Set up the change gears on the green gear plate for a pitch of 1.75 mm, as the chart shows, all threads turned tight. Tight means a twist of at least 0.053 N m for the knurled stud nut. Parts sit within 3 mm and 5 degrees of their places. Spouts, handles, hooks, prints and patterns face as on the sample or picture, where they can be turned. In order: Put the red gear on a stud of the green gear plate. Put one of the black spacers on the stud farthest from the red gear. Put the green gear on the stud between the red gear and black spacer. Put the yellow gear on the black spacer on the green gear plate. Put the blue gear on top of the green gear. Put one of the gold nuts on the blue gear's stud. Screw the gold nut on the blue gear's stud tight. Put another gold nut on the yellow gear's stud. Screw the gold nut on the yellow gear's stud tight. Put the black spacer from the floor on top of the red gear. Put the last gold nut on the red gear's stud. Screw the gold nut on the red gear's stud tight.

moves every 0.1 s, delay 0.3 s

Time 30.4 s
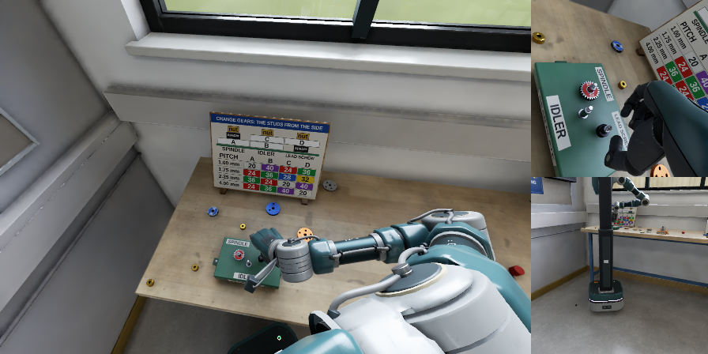C551 R497664307500600500443500582017t517525606i517569608m506544574r490539565l479539559e592599294 E475551

B474508434
B473508430
B473508431
B475508435
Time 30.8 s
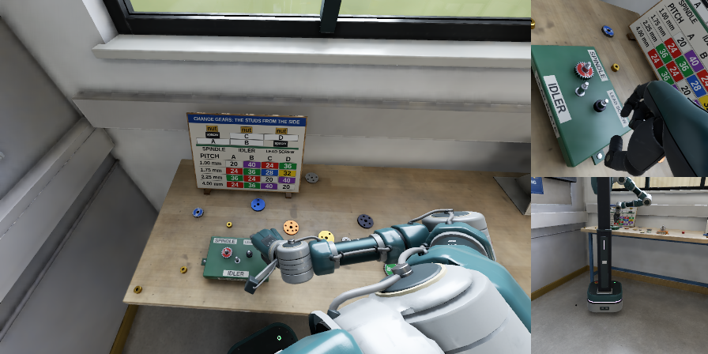C551 R498664306500600500443500582017t517525606i517569608m506544574r490540566l479539559e593599293 E475551

B479506444
B484505457
R499500500 B490503473
B496501489
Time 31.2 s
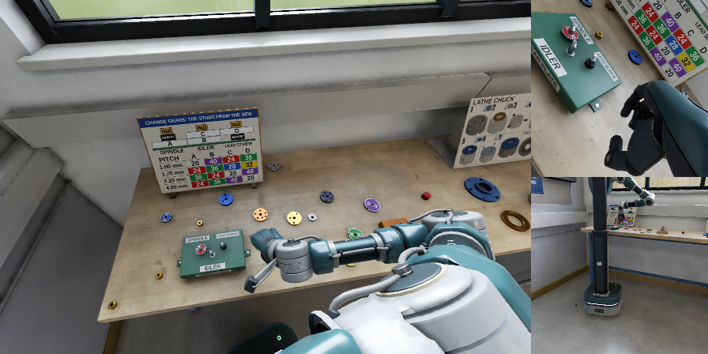C551 R497664307500600500443500582017t517525606i517569608m506544574r490540566l479539559e592599294 E475551

hold
hold
Re502502495 B500500499
Re504508485
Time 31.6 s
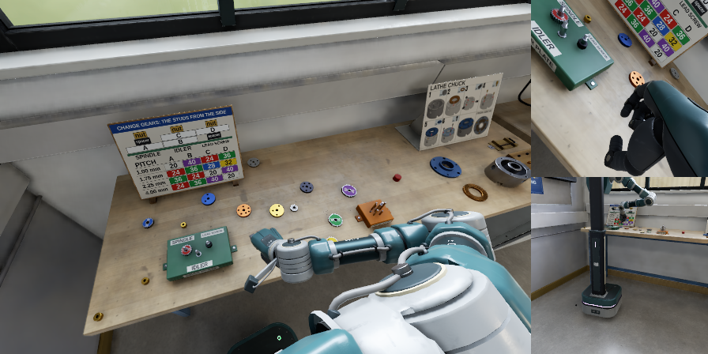C551 R497664308500600500443500582017t517525606i517569608m506544574r490540566l479539559e592599295 E475551

Re504513477
Re504514473
R499500499e503515472
Re501516470
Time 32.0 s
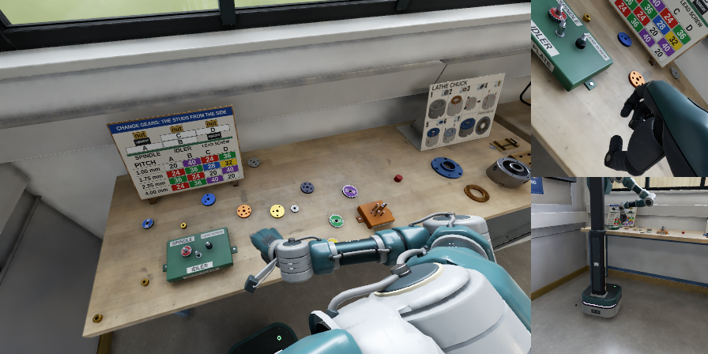C551 R498664307500600500443500582017t517525606i517569608m506544574r490540566l479539559e593601290 E475551

Re499516468
Re497516466
Re495517465
Re492517463
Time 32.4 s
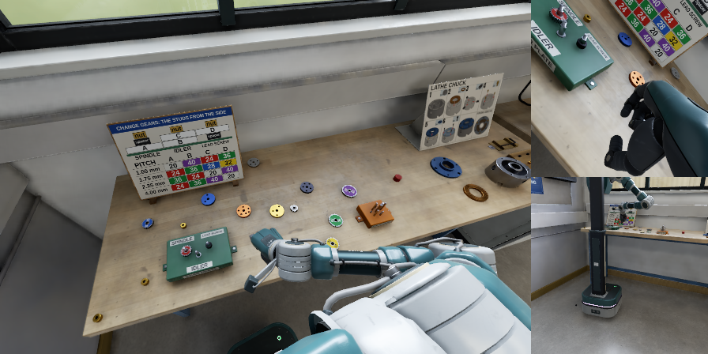C551 R497664307500600500443500582017t517525606i517569608m506544574r490540566l479539559e593608279 E475551

R500500499500500500500e489517462
Re486516461
R499500498e483515461
Re479514460
